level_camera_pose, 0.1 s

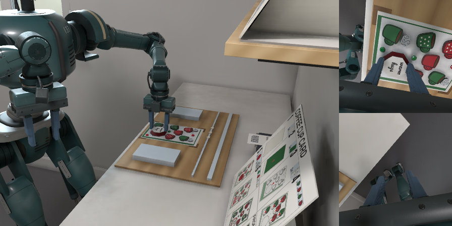R -281 368 695, -1 100 0, -78 -1 -63, 45. L -23 553 1154, 0 100 0, 96 0 -29, 47. Base. Camera 588, 1 39 92, 100 -3 0
R430592424499600500422499437045 L494638538500600500596500471047 B500500500

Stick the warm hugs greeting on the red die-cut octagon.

L494640538500600500596500471042
